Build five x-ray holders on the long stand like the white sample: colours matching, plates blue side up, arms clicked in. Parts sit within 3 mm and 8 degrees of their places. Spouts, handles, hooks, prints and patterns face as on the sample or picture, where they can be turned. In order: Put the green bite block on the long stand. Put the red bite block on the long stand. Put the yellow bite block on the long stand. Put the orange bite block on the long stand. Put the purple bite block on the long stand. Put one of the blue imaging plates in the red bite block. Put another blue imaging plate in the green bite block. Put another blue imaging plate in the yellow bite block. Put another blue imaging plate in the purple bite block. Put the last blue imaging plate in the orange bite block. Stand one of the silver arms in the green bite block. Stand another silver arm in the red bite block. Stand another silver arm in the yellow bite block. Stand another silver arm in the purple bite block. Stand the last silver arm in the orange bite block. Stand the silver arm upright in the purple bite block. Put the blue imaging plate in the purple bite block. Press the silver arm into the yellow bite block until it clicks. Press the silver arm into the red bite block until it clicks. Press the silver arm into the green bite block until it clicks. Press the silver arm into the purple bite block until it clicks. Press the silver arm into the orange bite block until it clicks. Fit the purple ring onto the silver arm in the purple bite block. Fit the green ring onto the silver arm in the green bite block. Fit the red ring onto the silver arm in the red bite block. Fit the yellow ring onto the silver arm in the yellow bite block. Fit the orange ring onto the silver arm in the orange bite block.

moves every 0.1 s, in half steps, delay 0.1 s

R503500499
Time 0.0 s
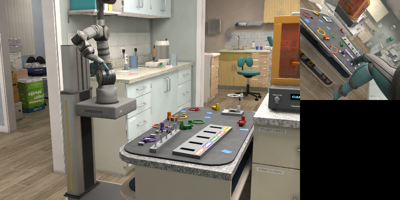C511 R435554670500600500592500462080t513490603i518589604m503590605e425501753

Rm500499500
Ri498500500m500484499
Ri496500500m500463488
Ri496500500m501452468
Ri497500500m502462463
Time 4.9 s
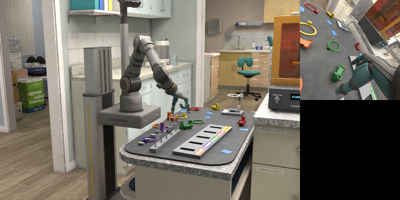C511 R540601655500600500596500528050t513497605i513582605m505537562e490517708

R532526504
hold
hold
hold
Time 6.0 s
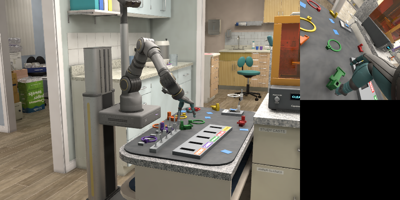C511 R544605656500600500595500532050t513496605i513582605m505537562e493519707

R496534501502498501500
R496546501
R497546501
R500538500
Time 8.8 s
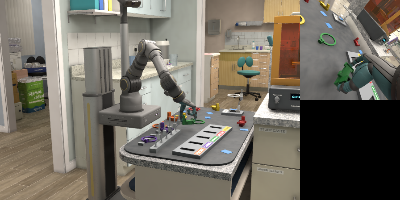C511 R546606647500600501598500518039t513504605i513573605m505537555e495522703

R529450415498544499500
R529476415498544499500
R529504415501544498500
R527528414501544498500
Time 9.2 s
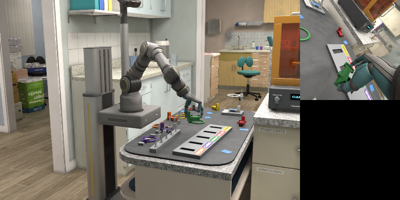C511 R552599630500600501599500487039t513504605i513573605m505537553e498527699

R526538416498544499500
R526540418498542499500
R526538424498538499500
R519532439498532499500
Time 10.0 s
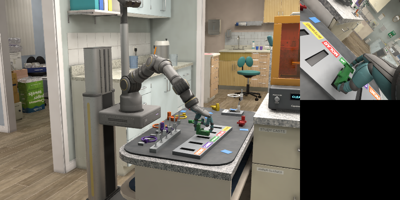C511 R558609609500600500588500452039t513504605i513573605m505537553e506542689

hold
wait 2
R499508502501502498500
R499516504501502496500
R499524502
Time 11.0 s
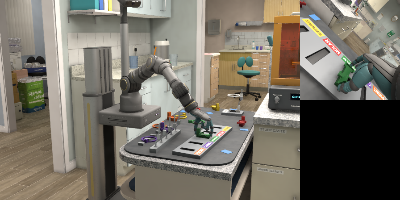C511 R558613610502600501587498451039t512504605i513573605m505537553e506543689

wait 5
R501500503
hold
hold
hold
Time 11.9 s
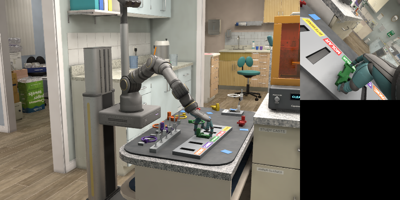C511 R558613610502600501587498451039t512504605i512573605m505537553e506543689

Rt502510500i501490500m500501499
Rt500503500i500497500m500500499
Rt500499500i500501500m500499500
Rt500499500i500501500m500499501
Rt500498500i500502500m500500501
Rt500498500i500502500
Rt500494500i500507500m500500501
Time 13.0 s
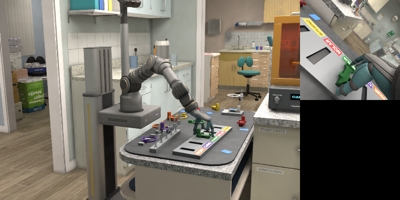C511 R558613610502600501587498452050t512496604i512582605m505536557e506543689

R500478500m500501503e505496506
R500456500e503490509
R500444500
R500448500
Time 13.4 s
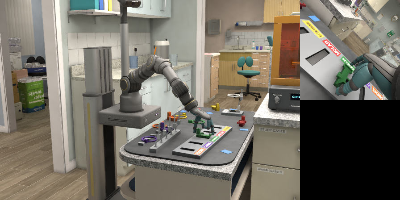C511 R558609610502600501587498452050t513497605i512582605m505537562e506541690

R498466499502500501500
hold
hold
hold
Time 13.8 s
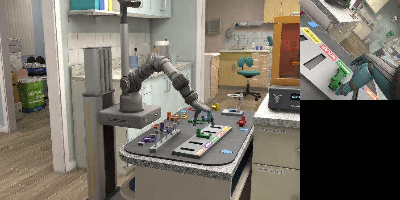C511 R558603610502600501587499451050t513497605i512582605m505537562e506540691

R516494516t500503500i500497500
R535488536t500508500i500491500
R559482560t500512500i500488500
R572482577499498502500t500511500i500488500
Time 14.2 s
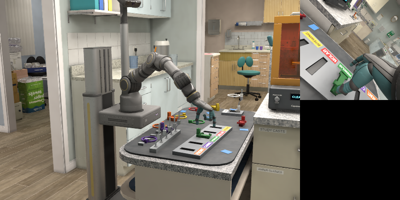C511 R563601615502600501587499451040t513503605i512574605m505537562e507538695

R583482589t500511500i500488500
R588484593t500510500i500488500
R589488595t500509500i500495500
R589492595t500504500i500498500e534496559
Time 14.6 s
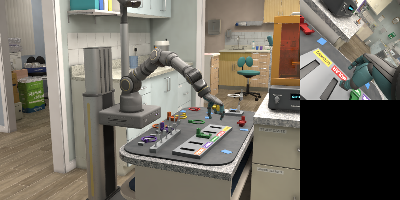C511 R579599632501600501588499452021t512515605i512561605m505537562e512534705

R589496595t501502499i501494499
R589500595499498502500t501500500i500497500
R588506593t500502500i500498500
R590510593t500508499i501494499m500500499
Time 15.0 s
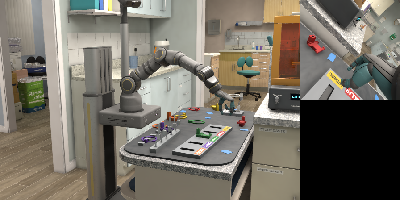C511 R595599649500600501588500453018t513517604i513559605m505537562e518536715

R588514593t500501500i500499500m500500501
R588516595t500501500i500501500
R584520592498498499500m500500501
R579520583
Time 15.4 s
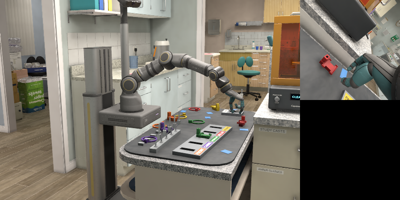C511 R611602666500600500588500453015t513520604i513558605m505537563e525542722

R564518569
R546512548500500500500
R525506527
hold
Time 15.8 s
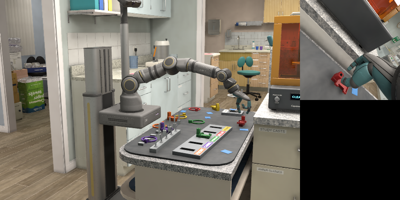C511 R621604676500600500588500453015t513520604i513559605m505537563e529549725

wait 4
R499498497
hold
R499498497
hold
hold
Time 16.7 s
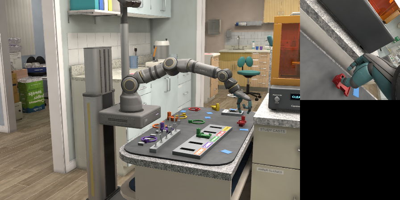C511 R621604676500600500588500453015t513520604i513559605m505537563e529549725

R497516497
R493532496
R493540496
R496534499
R498522499
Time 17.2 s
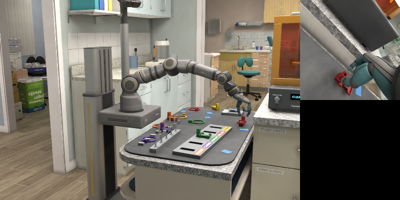C511 R620609676500600500588500453015t513520604i513559605m505537563e529550725

hold
hold
hold
Rt500503500i500498500
Rt500505500i500496500
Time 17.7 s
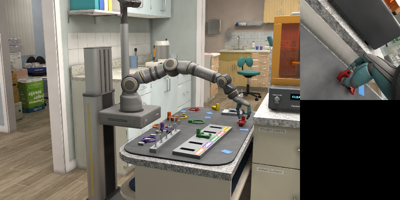C511 R620612676500600500588500453015t513520604i513559605m505537563e529550725

Rt500505500i500496500
Rt500505500i500496500
Rt500504500i500496500
Rt500504500i500496500
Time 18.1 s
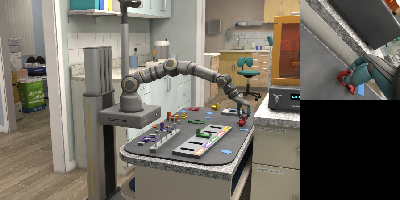C511 R620612676500600500588500453007t513526604i513554605m505537563e529550725

Rt499504500i500495500
Rt500501499i500498499
Rt500506498i501493498m500500498
Rt501511496i502489496m500500497
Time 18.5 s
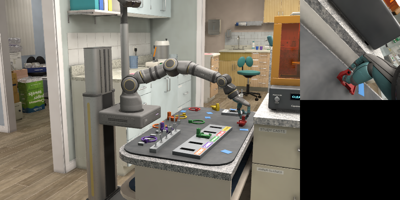C511 R620611676500600500588500453005t513527604i513552605m505537562e529550725

R498496499t501513496i502488496
R500482500t501513496i502488496m500500497
R500470500m500500497
R501474498
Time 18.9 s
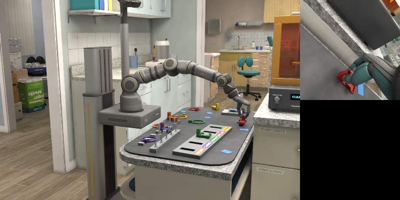C511 R620609676500600500588500453004t513528604i513551605m506537559e529549725

R499486497m500500497
hold
hold
Rt502513496m500500498
B500499500
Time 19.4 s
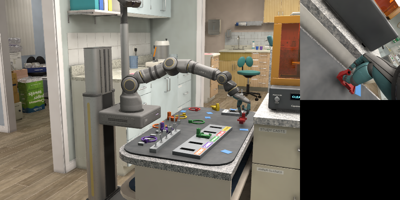C511 R620607676500600500588500453004t513528604i513551605m506537556e529549725

B500491500
Rm500500498 B499477500
R497498495 B499462500
B499451500
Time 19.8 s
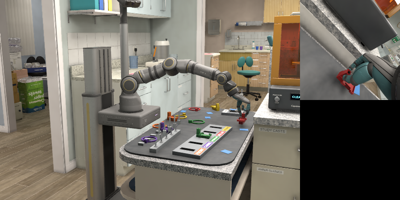C511 R618608671500600500588500453003t513528604i513551605m506537554e525549717

B500445501
B500444501
B499450500
B499461500
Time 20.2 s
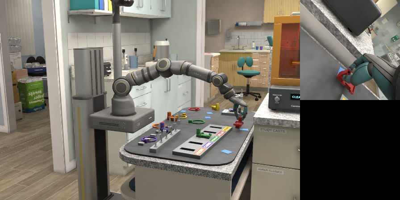C511 R608607650500600500588500453003t513528604i513551605m506537553e515549696

B499475500
hold
R501500503500500500500
hold
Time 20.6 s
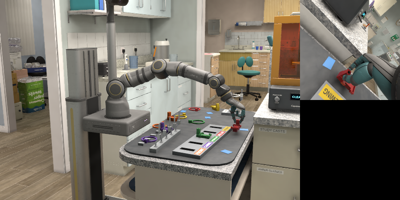C511 R604607641500600500588500453003t513528604i513551605m506537553e513549690

hold
R499498497
Re503504505
hold
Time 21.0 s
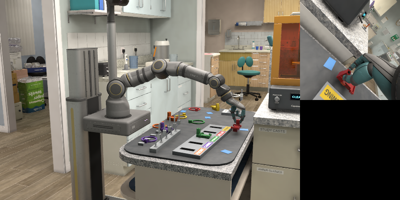C511 R604607642500600500588500453003t513528604i513551605m506537553e513549690

hold
hold
R492496498500492500500
R483492495500482500500
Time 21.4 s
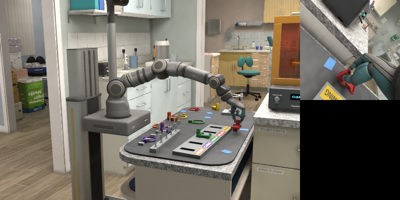C511 R604607642500600500589500453003t513528604i513551605m506537553e513549691

R471486491500472500500
R463484490500464500500
R459482489500458500500
R459482489500454500500
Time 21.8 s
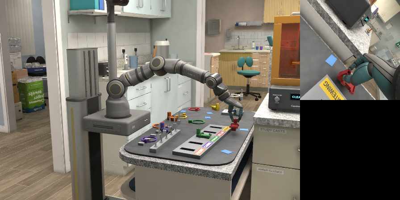C511 R599605641500600500596500470003t513528604i513551605m506537553e508541687

R459484489502454501500
R457490489502454501500
R457496489502454501500
R457498489500454500500
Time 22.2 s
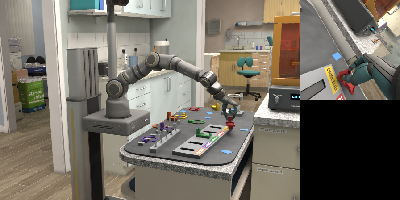C511 R592603639500600500600500499003t513528604i513551605m506537553e503537679

R459498489500454500500
R457498489500454500500
R457500489500454500500
R457500489500454500500
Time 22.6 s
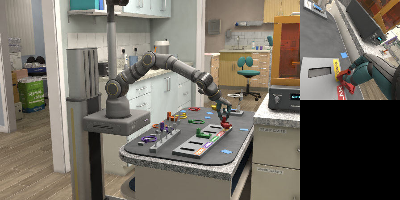C511 R585603637500600500597500524003t513528604i513551605m506537553e501537675

R457500489500454500500
R457500489502454501500
R459500489502456501500
R457502489501456503500
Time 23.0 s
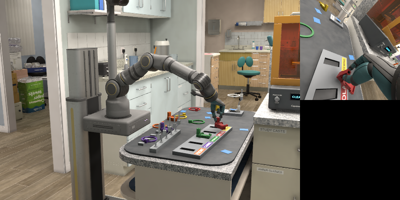C511 R577603635500600500584500554003t513528604i513551605m506537553e499539668

R459502491500454500500
R459504491500454500500
R459506489500456500500
R461506490500460500500
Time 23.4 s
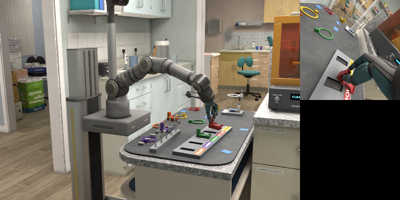C511 R569604633500600500565500576003t513528604i513551605m506537553e498543663

R467504492500466500500
R477502495502476501500
R489502496501486503500
R496500499
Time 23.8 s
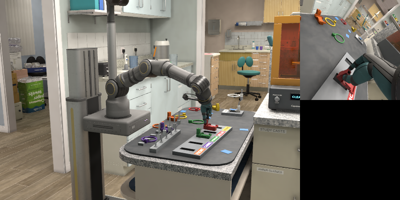C511 R564605632500600500549500587003t513528604i513551605m506537553e498546661

hold
hold
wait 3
R499500502
hold
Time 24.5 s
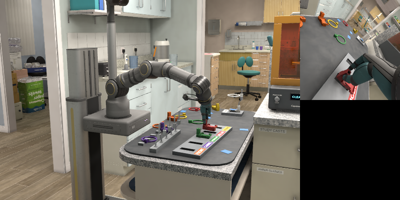C511 R564605632499600500548500588003t513528604i513551605m506537553e498546661

hold
hold
R501502498497498495500e503494509
R501504498494496492500e501488511
R500510500494494492500
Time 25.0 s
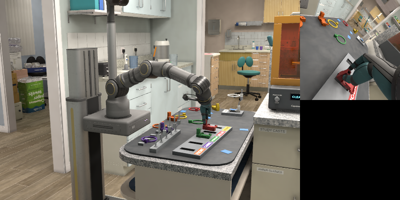C511 R564605632501600500548500588003t513528604i513551605m506537553e499545662

R500516500495496494500
R500520500
R501522498
R498514499501500498500
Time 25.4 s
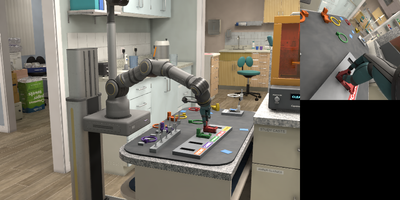C511 R564608632504600497546501589003t513528604i513551605m506537553e499545662

R498506499
hold
hold
Rt501506498i501494498
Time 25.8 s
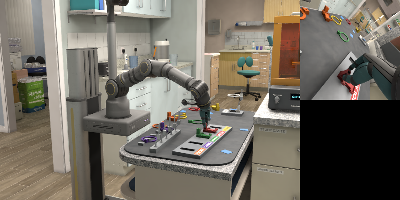C511 R564610632505600497546500589003t513528604i513552605m506537553e498545662

Rt499500500i500499500
Rt500499500i500501500
Rt500498500i500502500
Rt500498500i500502500
Rt500497500i500503500
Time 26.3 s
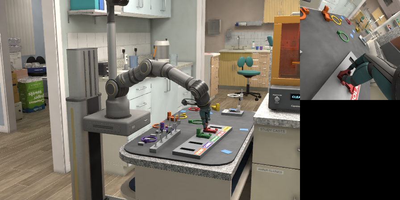C511 R564609632505600497546500589008t513525604i513554605m506537553e498545662

Rt500494500i500505500m500499503
Rm500499506
Rm500499506
Rm500500505
R500488500m500501504
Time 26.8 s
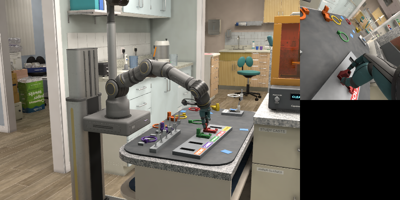C511 R564609632505600497546500589014t513520604i513559605m506536558e498545662

R500468500
R505454516500502500500
R515452547500508500500
R525462579501514503500
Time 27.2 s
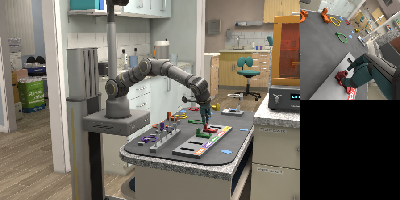C511 R564604634505600497546500589015t513520604i513559605m506537562e497541665

R532474604501518503500
R536484618501520503500
R537488623500520500500
R537488623500522500500
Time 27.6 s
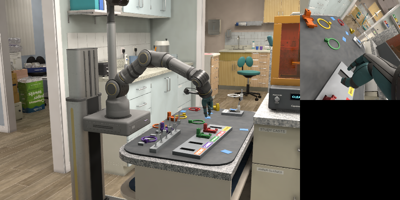C511 R570600652503600497556500583015t513520604i513559605m506537562e495530676

R537490623502522501500e490464564
R538492625502522501500
R538494625502520501500
R539496623502520501500
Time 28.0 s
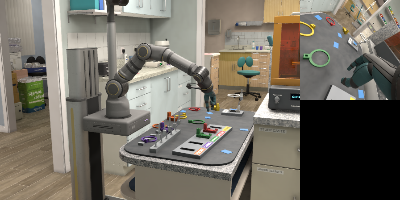C511 R577598675503600497567500574015t513520604i513559605m506537562e494524687

R537496623502522501500
R539498623502522501500
R539502623502522501500
R539506623502520501500
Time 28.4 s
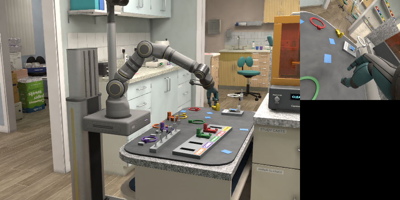C511 R584598698501600498576500565015t513520604i513559605m506537562e494523696

R539508623500522500500
R537508623500522500500
R537510623501522498500e518526571
R537512621503520499500e520534576
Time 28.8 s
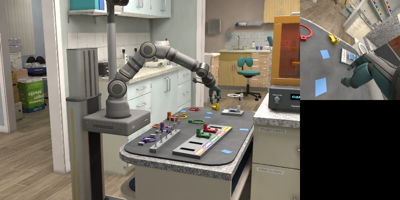C511 R591599720500600498584501554015t513520604i513559605m506537562e497526707

R537514621503520499500
R538516619502520501500
R537516616502522501500
R531514602502518501500
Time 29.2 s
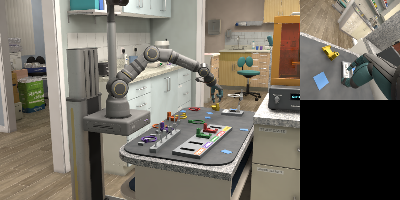C511 R598602743500600499590501543015t513520604i513559605m506537562e501536721

R522510578501514498500
R514506548501510498500
R507502523
R502500507
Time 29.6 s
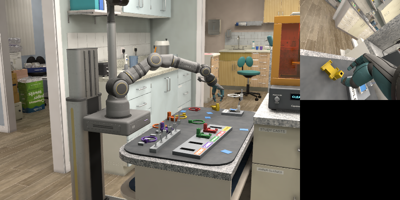C511 R602604756500600499594501535015t513520604i513559605m506537562e503543727

hold
hold
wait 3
R499498496
hold
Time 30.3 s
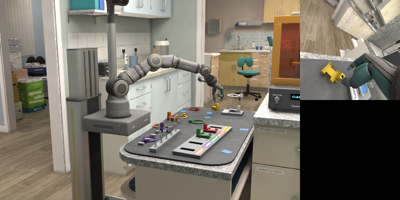C511 R602604757500600499594500534015t513520604i513559605m506537562e503543727

hold
hold
R499516496502500501500
R497532495502502501500
R495540494
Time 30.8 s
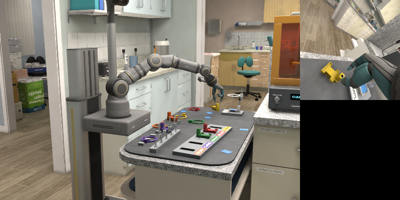C511 R602606756500600500594500534015t513520604i513559605m506537562e504544727

R497534497
R499520497
hold
hold
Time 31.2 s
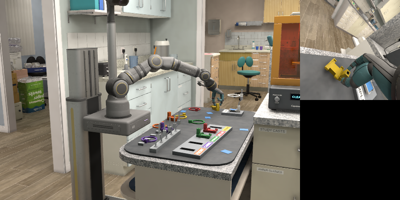C511 R602611756500600500594500533015t513520604i513559605m506537562e504545727

hold
Rt500502500i500498500
Rt500505500i500495500
hold
Rt500504500i500495500
Rt500504500i500495500
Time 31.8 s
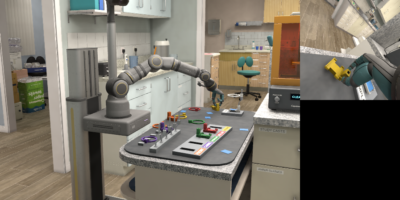C511 R602612756500600500594500533009t513524604i513555605m506537562e504545727

Ri500495500
Rt499504500i500495500
Rt500502499i500497499
Rt500507498i501493497m500500499
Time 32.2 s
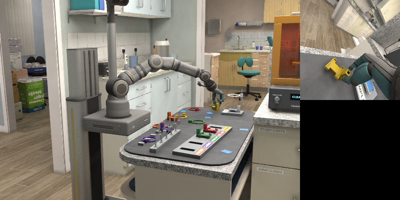C511 R602611756500600500594500533006t513526605i513552606m506537562e504545727

Rt501512496i502488495m500500497
R499496497t501513496i502488496
R499484496t502513496i502488496m500500497
R499472491500504500500m500500497
